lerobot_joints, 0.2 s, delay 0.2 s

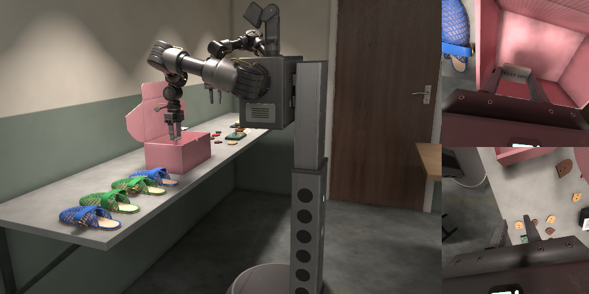R joints 131 44 -125 115 -75 23 -116, 472 -345 287, 0 -1 -100, 100 0 0, 35. L joints 107 -2 -117 87 -63 19 0, 525 13 163, 0 0 -100, 1 -100 0, 54. Torso joints 772. Base. Camera -358 1444 522, 40 -88 -24, -91 -40 -3
{"right_j1.pos": 130.7, "right_j2.pos": 44.2, "right_j3.pos": -124.8, "right_j4.pos": 114.6, "right_j5.pos": -75.2, "right_j6.pos": 23.3, "right_j7.pos": -115.5, "right_grip.pos": 32, "left_j1.pos": 107.2, "left_j2.pos": -2.0, "left_j3.pos": -117.2, "left_j4.pos": 87.0, "left_j5.pos": -63.3, "left_j6.pos": 18.6, "left_j7.pos": -0.2, "left_grip.pos": 49, "t1.pos": 771.5, "forward.pos": 0.0, "left.pos": 0.0, "turn_left.pos": 0.0}

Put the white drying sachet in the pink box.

{"right_j1.pos": 130.8, "right_j2.pos": 44.2, "right_j3.pos": -124.8, "right_j4.pos": 114.6, "right_j5.pos": -75.2, "right_j6.pos": 23.3, "right_j7.pos": -115.6, "right_grip.pos": 32, "left_j1.pos": 96.1, "left_j2.pos": -4.8, "left_j3.pos": -122.5, "left_j4.pos": 78.3, "left_j5.pos": -58.7, "left_j6.pos": 12.3, "left_j7.pos": -4.6, "left_grip.pos": 48, "t1.pos": 771.6, "forward.pos": 0.0, "left.pos": 0.0, "turn_left.pos": 0.0}
